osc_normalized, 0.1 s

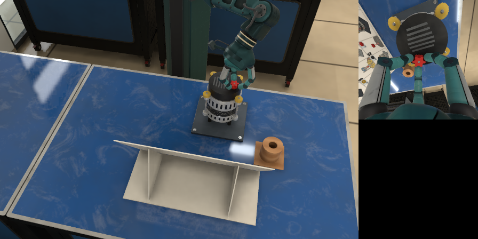R 56 558 213, 0 0 -100, -100 4 0, 27, tips 0 -21 152, 21 12 153, -18 10 152. Base. Camera 614 1116 981, -33 -53 -78, -84 54 -1

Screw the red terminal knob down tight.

[-0.002, 0.001, 0.001, 0.000, 0.001, 0.186, 0.64, 0.000, 0.000, 0.000, 0.000, 0.000, 0.000, 0.000, 0.000, 0.000, 0.000, 0.000, 0.000]
